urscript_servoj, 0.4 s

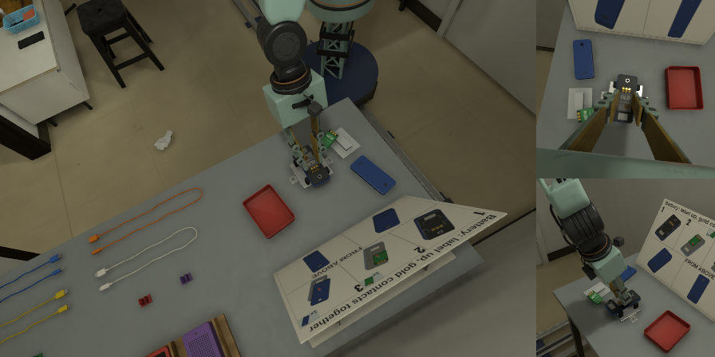R joints 1 50 108 59 16 -101, 857 67 835, 24 23 -94, 69 -73 0, 32. Torso joints 166. Base. Camera 1228 150 1569, -35 -22 -91, -28 95 -13
servoj([0.0143, 0.8800, 1.8775, 1.0358, 0.2729, -1.7633])
rq_move(208)
set_torso([0.166])
set_base([0.000, 0.000, 0.0000])

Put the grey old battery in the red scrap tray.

servoj([0.0479, 0.9083, 1.7411, 0.7634, 0.3535, -1.5088])
rq_move(222)
set_base([0.000, 0.000, 0.0003])
